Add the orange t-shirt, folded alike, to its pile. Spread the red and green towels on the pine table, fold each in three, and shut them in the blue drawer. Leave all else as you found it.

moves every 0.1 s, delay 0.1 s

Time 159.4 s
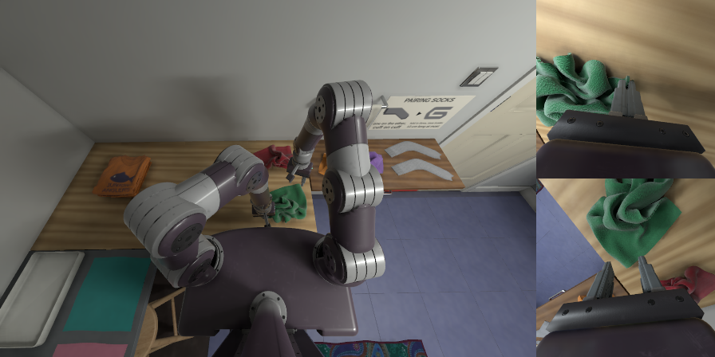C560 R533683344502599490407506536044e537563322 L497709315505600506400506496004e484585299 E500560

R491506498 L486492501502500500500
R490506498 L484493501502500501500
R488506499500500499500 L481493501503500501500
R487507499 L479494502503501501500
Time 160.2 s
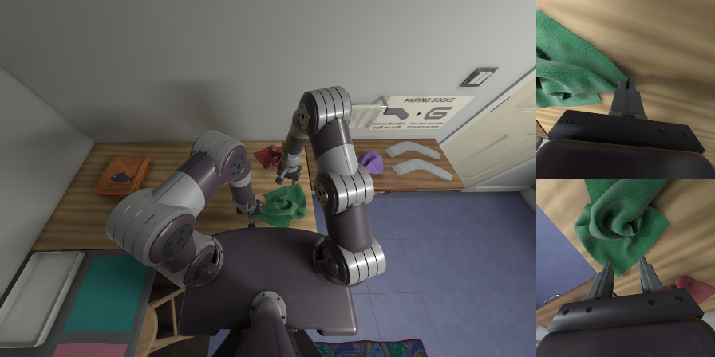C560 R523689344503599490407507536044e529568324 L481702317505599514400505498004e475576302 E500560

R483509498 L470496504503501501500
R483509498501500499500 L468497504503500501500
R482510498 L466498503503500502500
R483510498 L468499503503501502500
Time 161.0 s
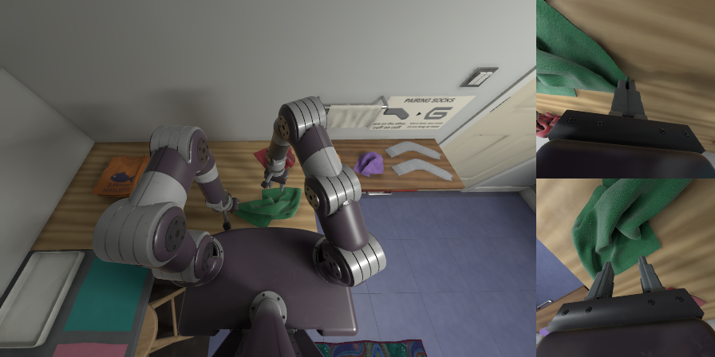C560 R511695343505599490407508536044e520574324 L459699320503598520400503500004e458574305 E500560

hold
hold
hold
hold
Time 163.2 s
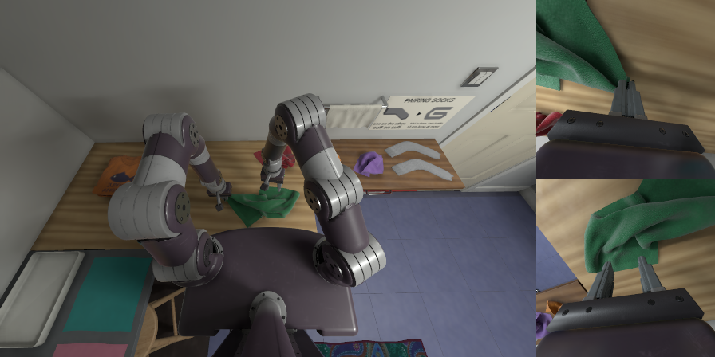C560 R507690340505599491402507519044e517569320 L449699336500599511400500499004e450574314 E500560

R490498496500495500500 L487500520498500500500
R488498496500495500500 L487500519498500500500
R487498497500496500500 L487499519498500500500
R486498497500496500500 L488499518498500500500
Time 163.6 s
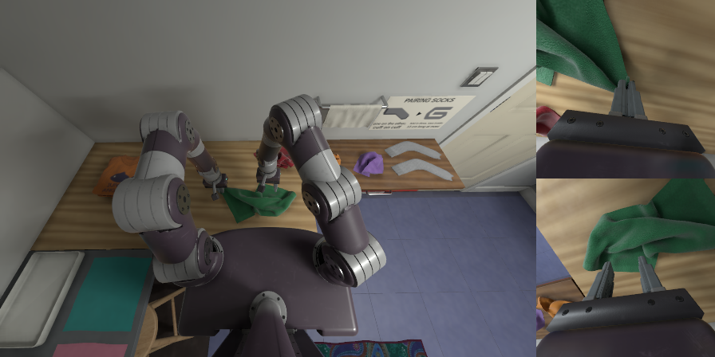C560 R502689338506599491401507510044e514569318 L444699345500600506400500499004e446576318 E500560

R485498496500496500500 L488500518497500500500
R483498497500495501500 L488499519
R481499497499495501500 L488499518498500501500
R481500497499496500500 L488499518497500501500
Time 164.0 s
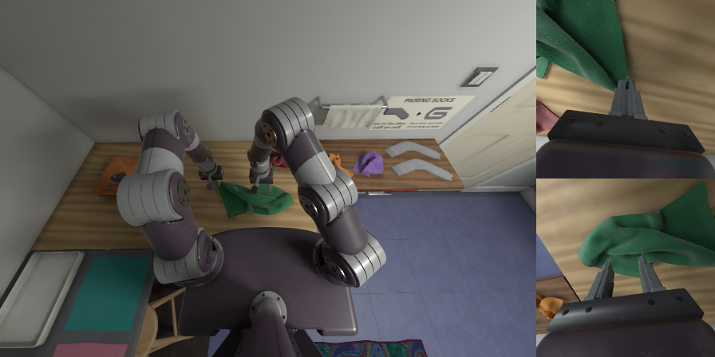C560 R495687338506599492400507504044e510569316 L438698354501600503400501499004e443579321 E500560

R485500498500497500500 L491499514
hold
hold
hold
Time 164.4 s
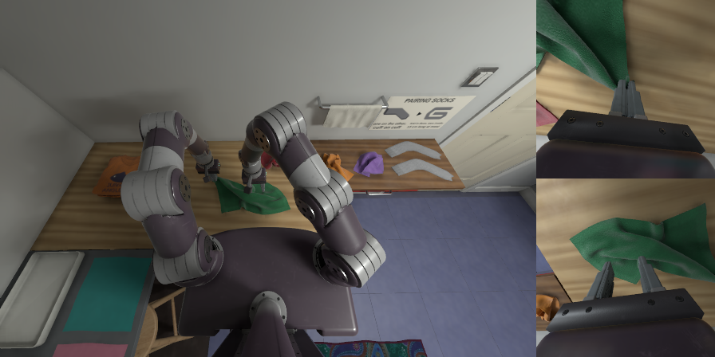C560 R489687337507599491400507499044e507570314 L434698360500600500400500499004e441581324 E500560

hold
hold
hold
R487502494501498501500 L501500500500493500500
R474503488502496502500 L501500500500485500500
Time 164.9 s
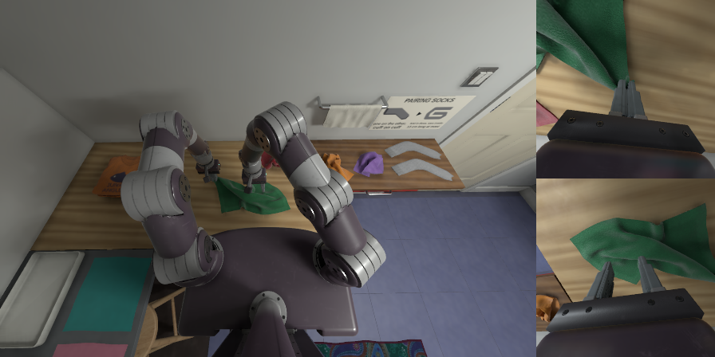C560 R489687337507599491400507499044e507570314 L434698359500600500400500499004e441581324 E500560

R471505487502495502500 L500501499500482500500
R473506488502495502500 L500501499500482500500
R475508489502496502500 L500500500500482500500
R476509490502496503500 L501500500500482500500
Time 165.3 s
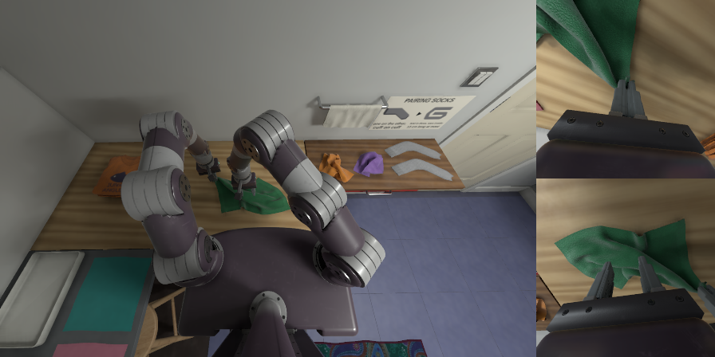C560 R477689332505600494400505492044e500573310 L434698360500600500403500474004e441582324 E500560

R477510491502496503500 L501500500500482500500
R477510492502495503497 L501500500500481500500
R479511493502495502500 L501500499500481500500
R481512494502496502500 L501501499500482500500
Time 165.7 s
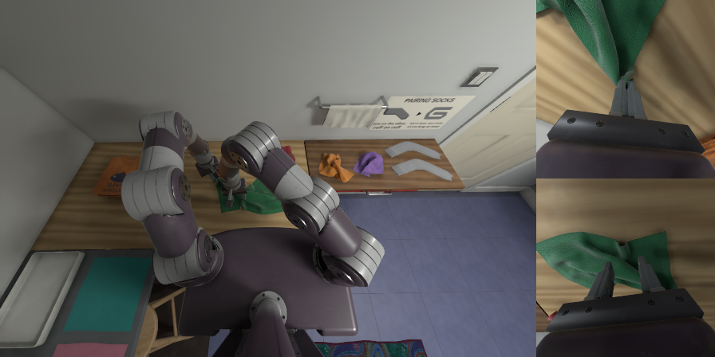C560 R466693329502600498401502486041e493577306 L434697360501600500415500448004e441582324 E500560

R483514495501497502500 L501501499500483500500
R483515495500498501500 L500500499500484500500
R483518496500498501500 L500500499500483500500
R485520496 L501500499500483501500
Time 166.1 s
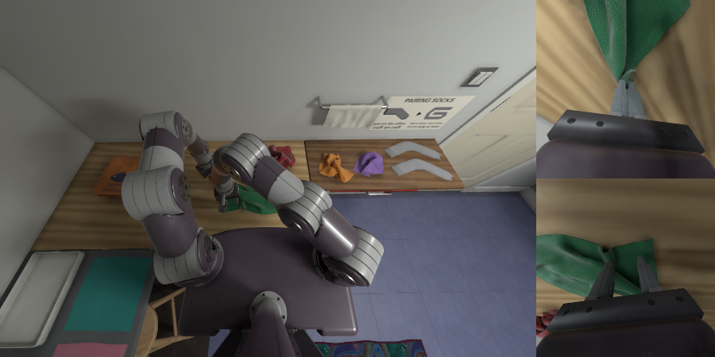C560 R457699327501600499402501481041e488584305 L434698360501600500431500427004e441582324 E500560

R489520497501499501500 L501500499500484501500
R492520498501499501500 L501500500500484500500
R496519498500499500500 L501501500500486500500
R499518499 L501501499500490500500
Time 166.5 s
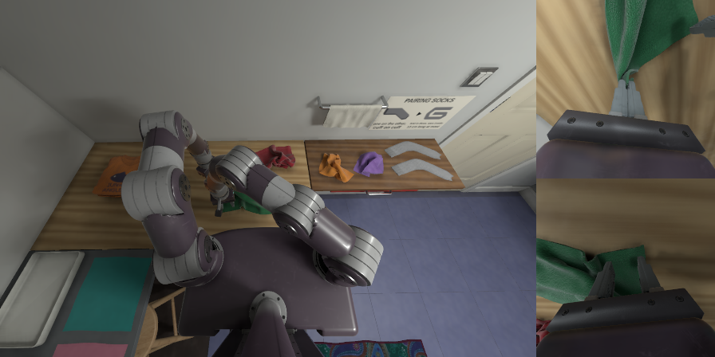C560 R452708326500600500402500479041e484593304 L434697360501600500452500412004e441582324 E500560

R500517500 L501500499501491500500
R501516499 L501500499501492500500
R501509499 L501500499500495500500
R501503499
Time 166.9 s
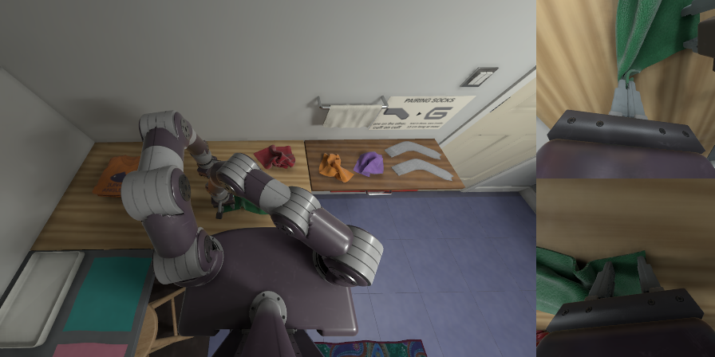C560 R451715326501600499402501479041e483600305 L434698360501600500465501406004e441581324 E500560

R501503499
hold
R501503499500500500494
hold
hold
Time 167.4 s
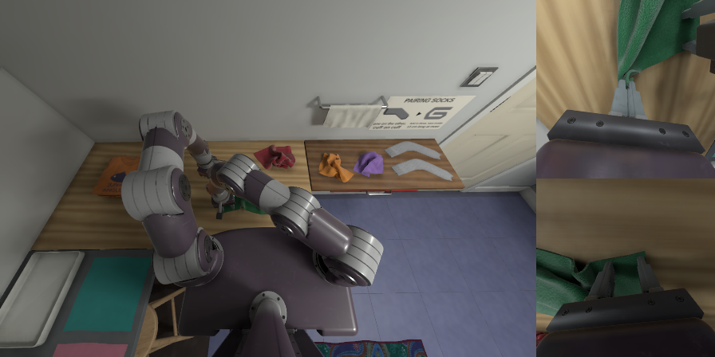C560 R451715326501600500402500479036e483600305 L434698360501600500467500406004e441582324 E500560

R502503499500500500497
R502503499500500500493
hold
R501503498500500500493
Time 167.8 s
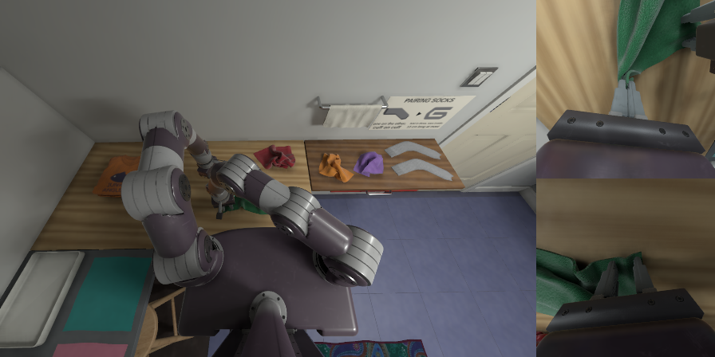C560 R451715326500600500402500479029e483600305 L434698360501600500466500406004e441582324 E500560

hold
R502503499500500500497
hold
hold
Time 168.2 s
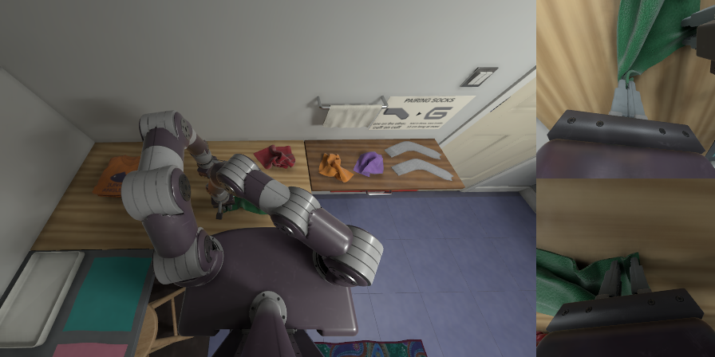C560 R451715326500600500402500479020e483600305 L434698360501600500466500406004e441582324 E500560

R502503499500500500495
hold
hold
R502503498500500500494
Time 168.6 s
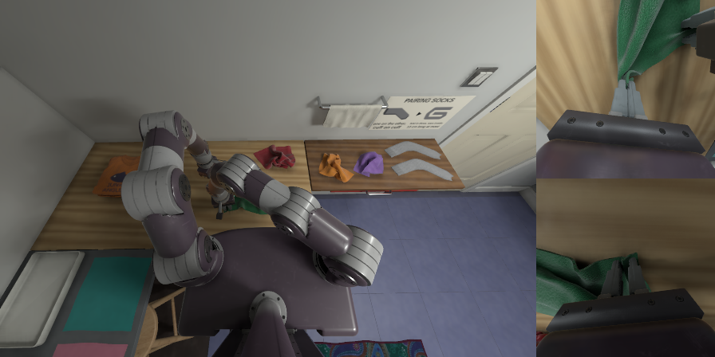C560 R451715326500600500402500479016e483600305 L434698360501600500466500406004e441582324 E500560

hold
R502503499499500500497
R502503498499500500495
hold
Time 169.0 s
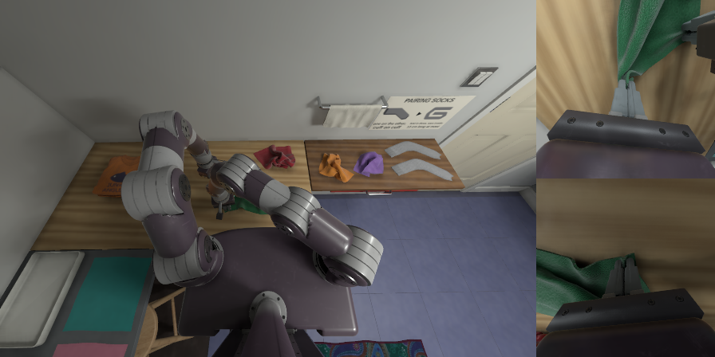C560 R451715326500600500402500479007e483600305 L434698360501600500466500406004e441582324 E500560

hold
hold
hold
R502503499500500499490
hold
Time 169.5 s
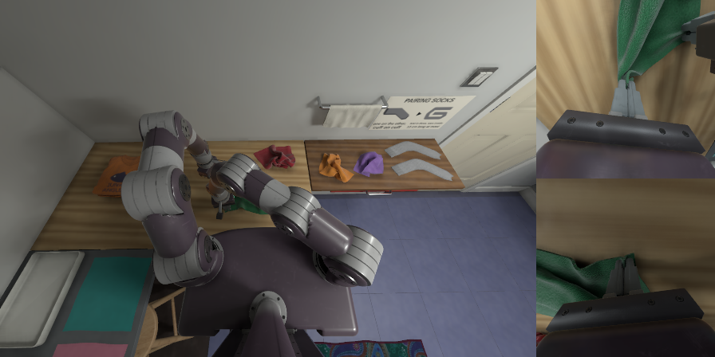C560 R451715326500600500402500479005e483600305 L434698360501600500466500406004e441581324 E500560

R502503499500500500500
hold
hold
R504495501500495500500 L499495500500505500500
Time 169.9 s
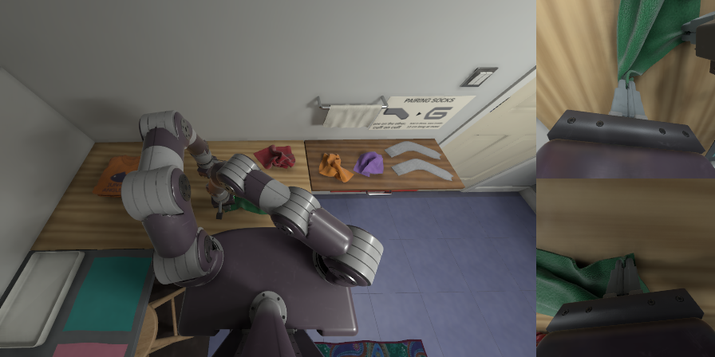C560 R451715326500600500402500479005e483600305 L434698360501600500466500406004e441582324 E500560

R506486503500489500500 L497490500500509500500
R506481505500488500500 L497488500500511500500
R506480506500488499500 L497487501500511500500
R507479507500488499500 L496486501500511500500
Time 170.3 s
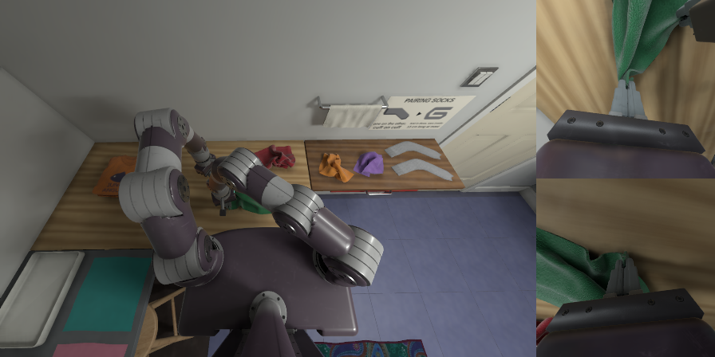C560 R453709328500600500406500465005e484595305 L433693361501600500454500411004e440579323 E500560

R507478508500488500500 L495487501500512501500
R506477510501486500500 L495486501501513501500
R507475511502485500500 L494485502501513501500
R508473513502485501500 L493483503501514501500
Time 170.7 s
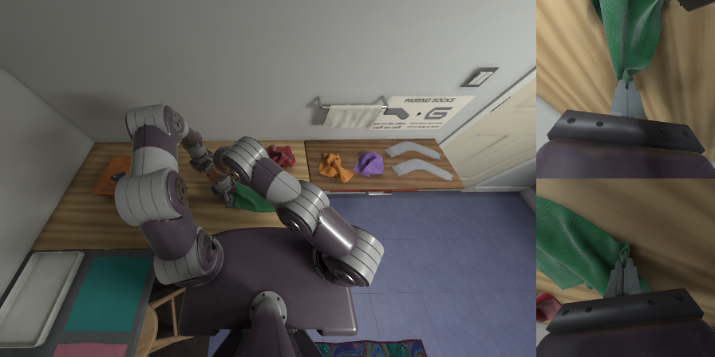C560 R455699332500600500416500446005e488587306 L430687362500600501438501421004e440575321 E500560

R508473514501485501500 L493483504502514501500
R508473515501485500500 L493483504502514501500
R507473515502485500500 L492484503501514501500
R506473516502484501500 L493484504501514501500
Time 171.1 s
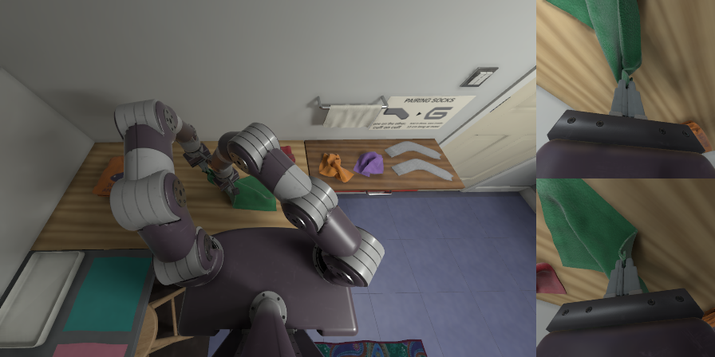C560 R458687339498600502430500429005e493578307 L426679364499600503423501436004e439570318 E500560

R506475516502484501500 L494484503502514501500
R505478516502486500500 L494485503502513501500
R503480515503488500500 L495485502501512501500
R503480515504488501500 L495486502501512502500
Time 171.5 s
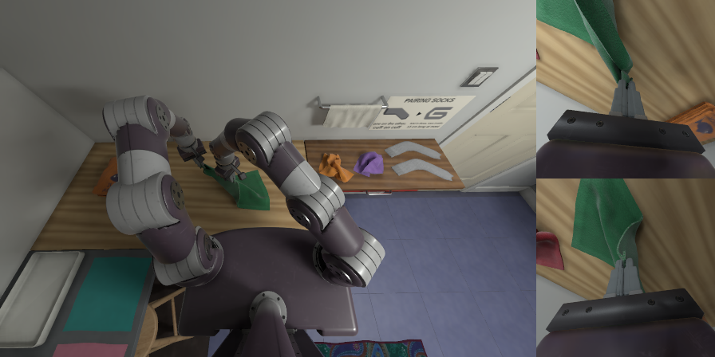C560 R460676346496600504448502415005e499571308 L423672365499600506411502454004e438566315 E500560

R504481515504488501500 L495486502502511502500
R503481515503488501500 L496486502502511502500
R503482515503488501500 L497487502502511502500
R502483516504488501500 L496487502502511502500
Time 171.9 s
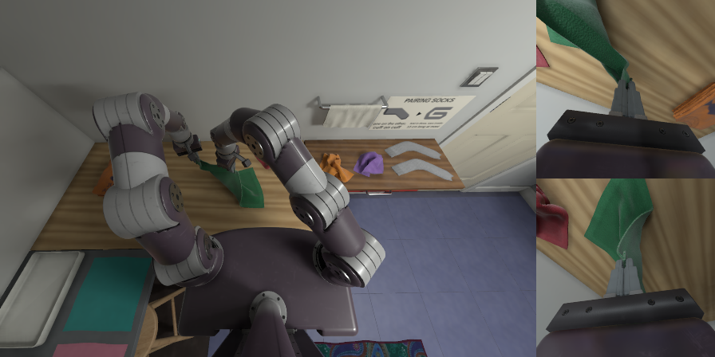C560 R461667353493599508464505407005e502567308 L421665367497600509405500470004e438563313 E500560

R501484516504488501500 L496488501502511502500
R501485516504488501500 L497488501502511502500
R501487514504489501500 L498489501501511502500
R501492508502493500500 L500494500501507501500
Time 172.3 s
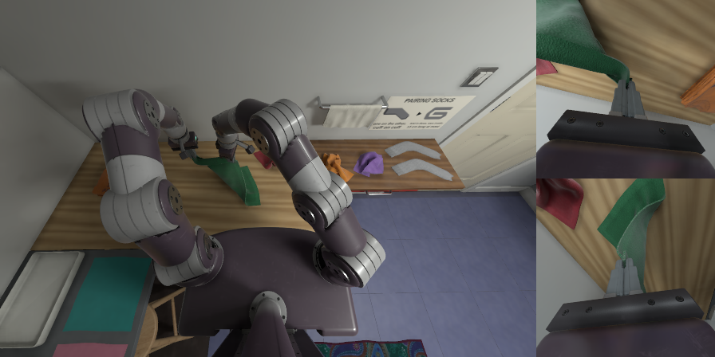C560 R461660361490599512482510402005e505565309 L419660368496599512401498486004e438559310 E500560

R502498502501497500500 L500498500
L501500499500500500500
L501500499
hold
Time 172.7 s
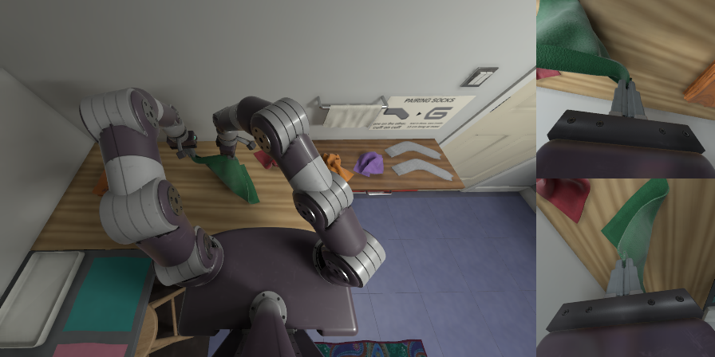C560 R462658362489599513486512402005e506565310 L419659368496599513401497490004e438559309 E500560

hold
hold
L502500499
hold
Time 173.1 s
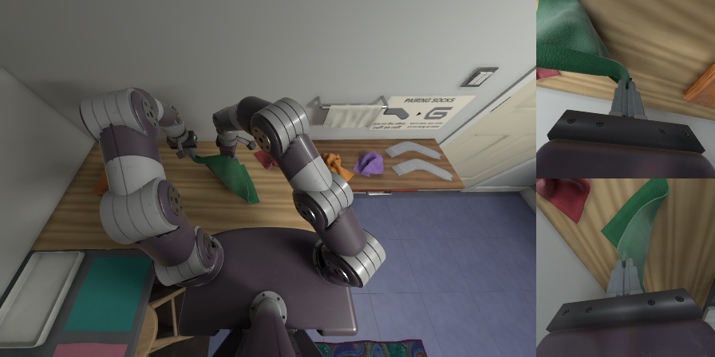C560 R462658362489599513486512402005e506565310 L419659368496599513401497490004e438559309 E500560

hold
hold
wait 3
R502500499 L502500499 B500501500
R503500499 L504500499 B500502500
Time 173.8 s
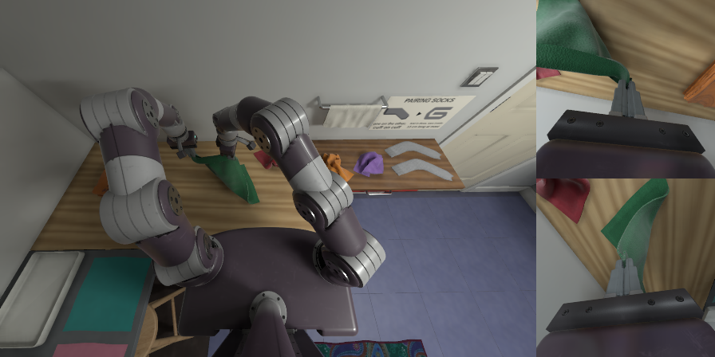C560 R462658362489599513486512402005e506565310 L419659368496599513401497490004e438559309 E500560

R504501499 L504500498 B500503500
R505501498 L504500498 B500504500
R506500498 L506500499 B500505500
R507500499 L507500499 B500506500
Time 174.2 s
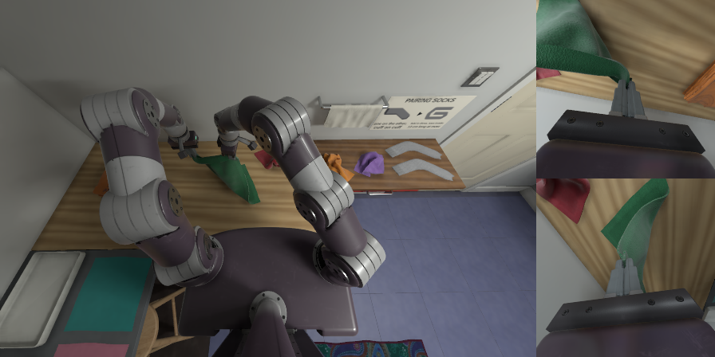C560 R463659362489599513486511402005e507564310 L420659368496599513401497490004e438558309 E500560

R508500499 L508501499 B500507500
R509501499 L509501499 B501508500
R509501499 L510500499 B501508501
R510500499 L511500499 B500509501
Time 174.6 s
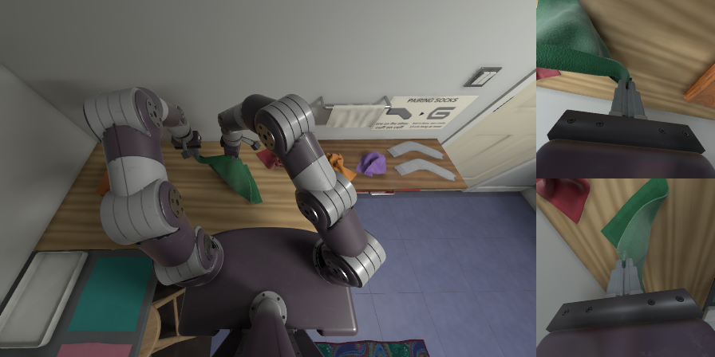C560 R466658362489599513486512402005e508563310 L423659368496599513401497490004e440558309 E500560

R512500499 L511500498 B500510500
R512500498 L512500498 B500511500
R513501498 L513500499 B500512500
R514500499 L513501499 B501513500
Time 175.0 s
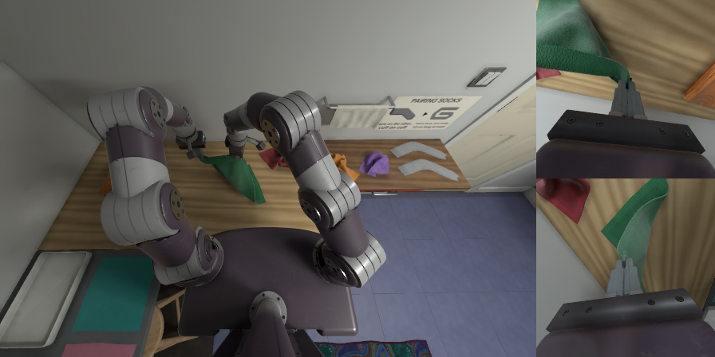C560 R470658362489598513486512402005e511561309 L428659368496599513401497490004e442557309 E500560

R514500499 L514501499 B501513501
R514501499 L515501499 B500513501
R516501498 L516500498500501500500 B500514500
R517500498 L516499498 B501515500
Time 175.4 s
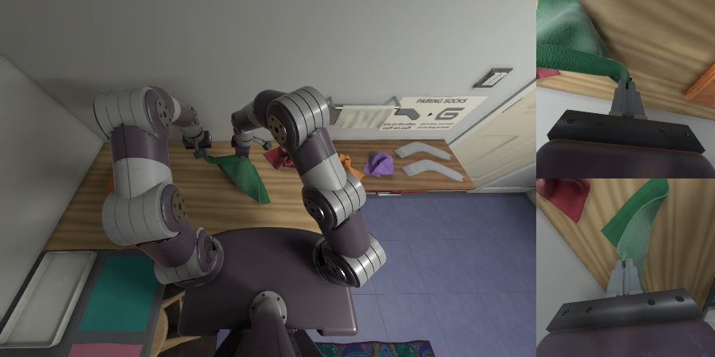C560 R476659362489599513486511402005e514559309 L434659368496599512401497490004e445557308 E500560

R516500498500500499500 L516500499 B501515501
R516501499 L516501499 B500516501
R517501499 L517501499 B500516500
R517500498 L517500498 B501516500
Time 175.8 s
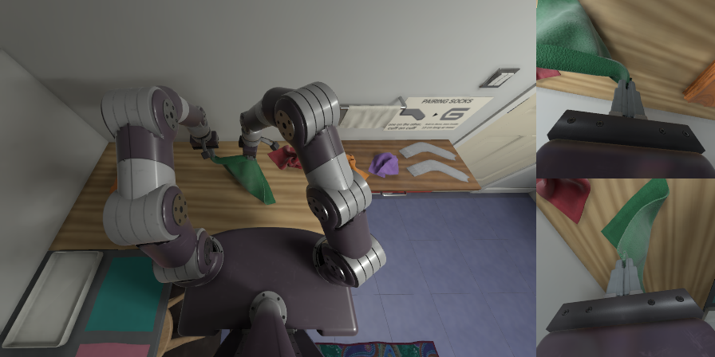C560 R483659361489599513486511402005e517557309 L441659367496599512400497491004e448556308 E500560

R518501498500500500500 L517500498 B501516500
R518501499 L518500499 B500517501
R518500499 L518500499 B500517501
R517500497 L517500498 B501517500
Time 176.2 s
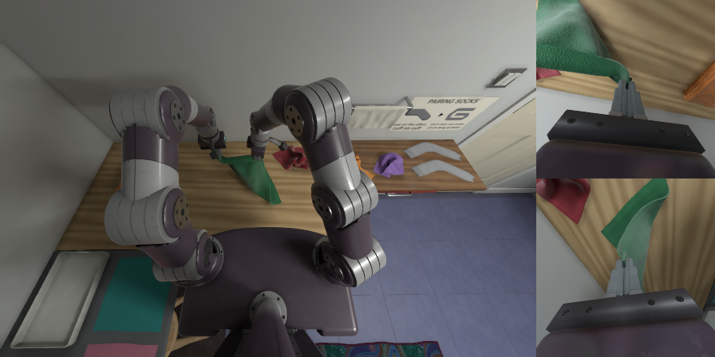C560 R491659361489599513486511402005e521555309 L448659367496599512400497491004e452556308 E500560

R518500498 L517501498 B501517500
R518501499 L517501499 B500517501
R518501499 L518500499 B500517501
R517500498 L518500498 B501517500
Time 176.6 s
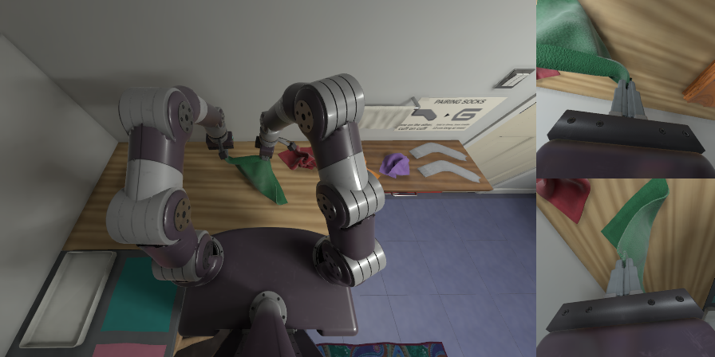C560 R498658361489599513486511402005e525553308 L456659367496599512400497491004e455556307 E500560

R517501498 L517500499 B501516500
R517501499 L517501499 B500516500
R517501499500501500500 L517501499 B500516501
R516500497 L516500498 B501516501
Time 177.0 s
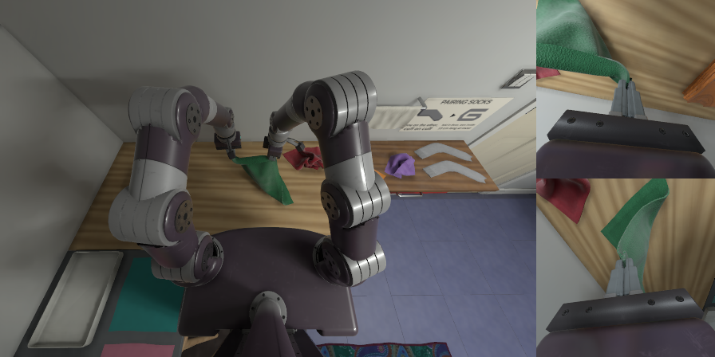C560 R506658361489599513486511402005e529552308 L463659367496599512400497491004e459556307 E500560

R515500498 L514500498 B501515500
R515501499 L515501499500501500500 B500514500
R515501499 L515501499 B500514500
R514500498 L514500498 B501513501
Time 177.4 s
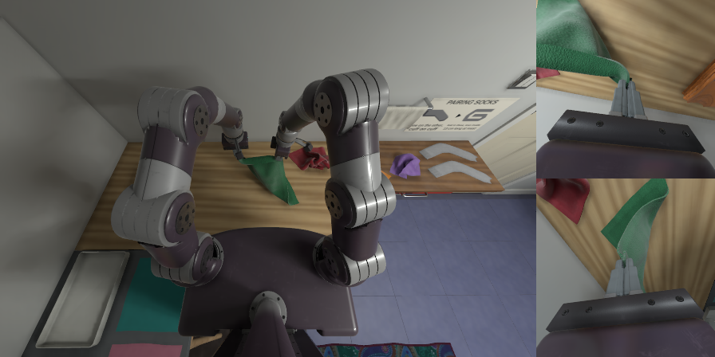C560 R512658360489599513485511402005e533551308 L470659366496599512400497491004e462557308 E500560

R513500498 L513500498 B501513501
R512501499 L512501499 B500512500
R511501499 L511501499 B500511500
R510501498 L511500498 B500510500
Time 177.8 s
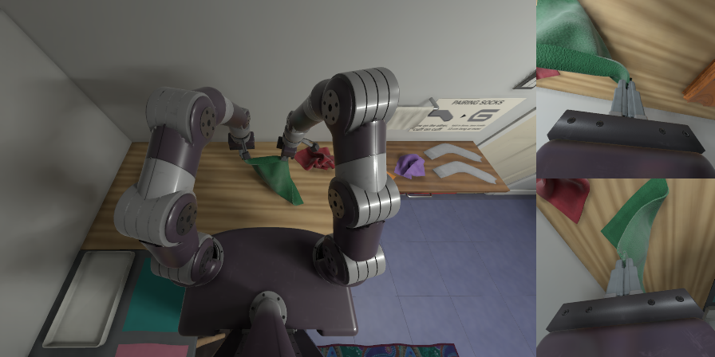C560 R518658360489599513485511402005e536550308 L476659366496599512400497491004e465557308 E500560

R511501498 L510500499 B500510500
R510500498 L509501499 B500509500
R508500499 L508501499 B501508501
R507501499 L507500499 B501507501
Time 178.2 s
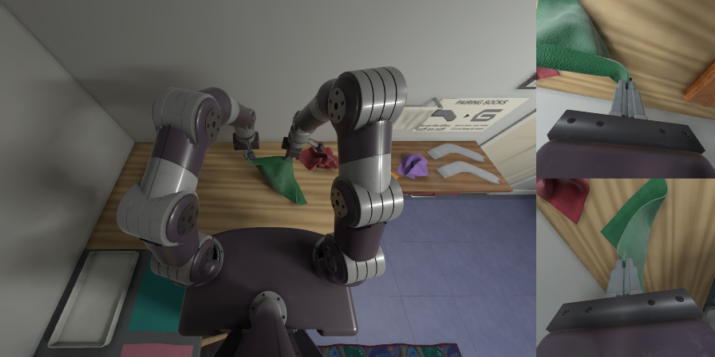C560 R522658360489599513485511402005e538549308 L480659366496599512400497491004e467558308 E500560

R506501499 L506500499 B500506500
R505501499 L505501499 B500505500
R504500498 L504500498 B500504500
R503500498 L503500498 B500503500
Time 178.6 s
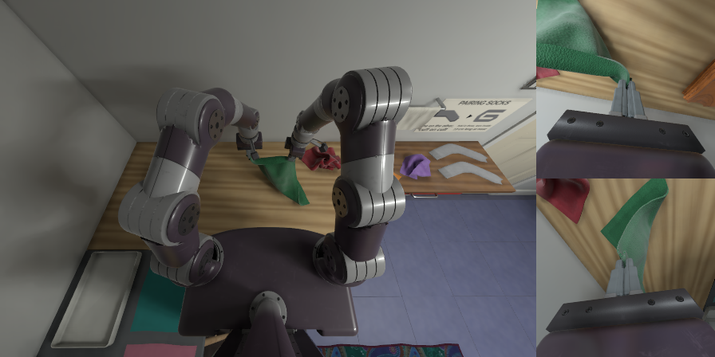C560 R525658360489599513485511402005e539549308 L483659366496599512400497491004e468558308 E500560

R503501499 L502501499
L502501499 B500501500
hold
hold
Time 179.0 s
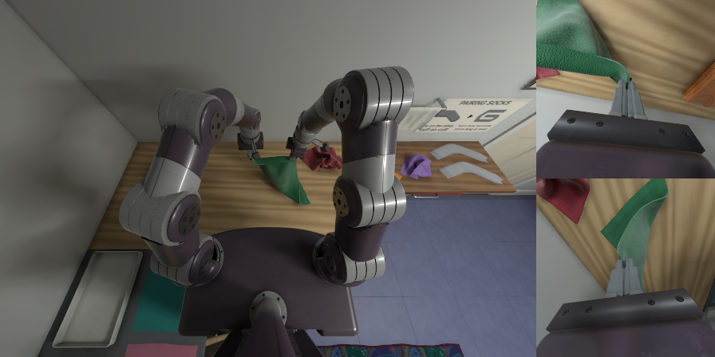C560 R526658360489599513485511402005e540549308 L484659366496599512400497491004e469558308 E500560

hold
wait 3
R499488509504498499500 L499488506504502499500
R499475519509497498500 L498475514509503497500
R498471522511496498500 L497471516510503496500
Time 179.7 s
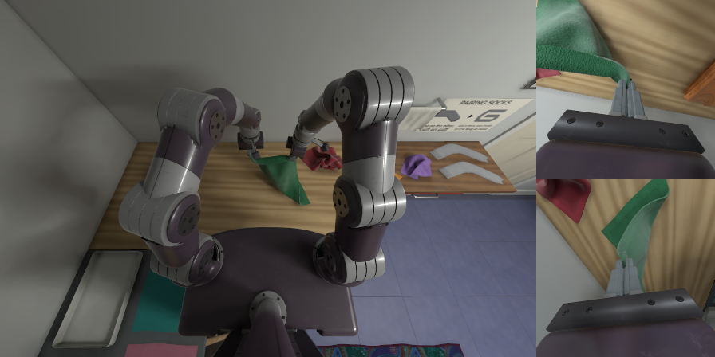C560 R526656361489598515486513402005e540548306 L484657367497599515400498493004e468557307 E500560

R498472522511496498500 L497473517510503497500
R499473524510496498500 L498474519510503497500
R499475524510496498500 L499475519510504497500
R499477524511496498500 L499476520510504497500
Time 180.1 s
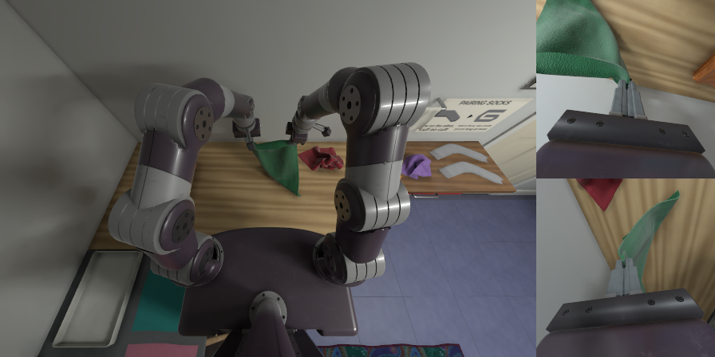C560 R525644372491595529492529404005e540545303 L483644376503596529400504497004e465552303 E500560

R499477524511497498500 L498477520511503497500
R499478524512499498500 L497478520512501498500
R499478525513500498500 L497479521512500501500
R499479524513501498500 L497480522512499502500
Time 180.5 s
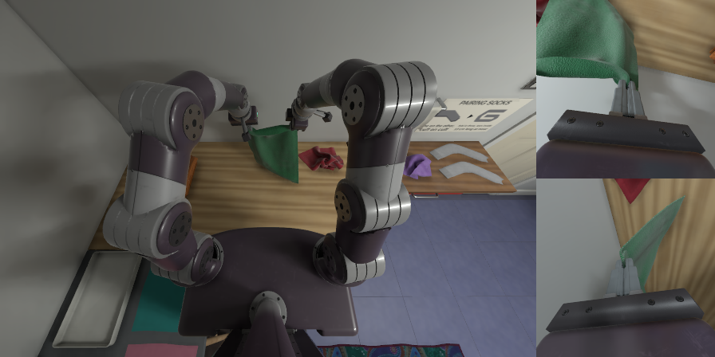C560 R525633383492589544497544410005e540544301 L482633385508589544400508502004e462550300 E500560

R500480525513501498500 L497481523513499502500
R500481525513501498500 L497481524514499502500
R500481525513501498500 L498482524513499502500
R500482525514501498500 L498482524513499503500
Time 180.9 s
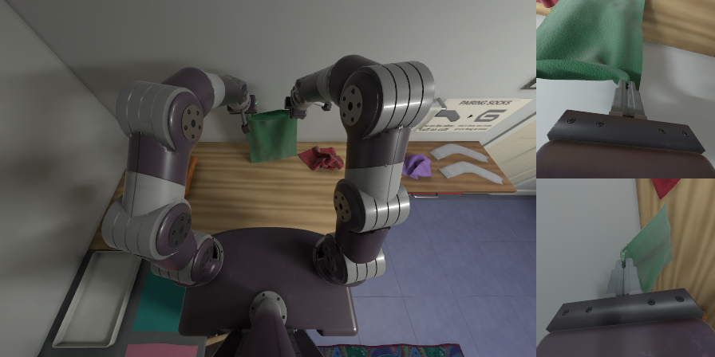C560 R525624395496580560498560420005e539544301 L481625395505580560400505502004e462550299 E500560

R500483526514501497500 L497483525513499503500
R501484525513501497500 L498485526513499502500
R501485524512501498500 L498486525513499502500
R500491514508501499500 L498491514
